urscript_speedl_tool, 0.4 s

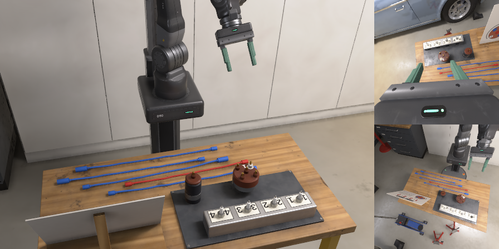R 174 592 1122, 25 81 -53, -97 17 -19, 70. Base. Camera 1043, 0 59 80, 100 0 0

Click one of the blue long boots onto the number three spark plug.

speedl(in_tool([-0.042, 0.012, 0.061, 0.00, 0.00, 0.00]), a=5)
rq_move(93)
set_base([0.000, 0.000, 0.000])
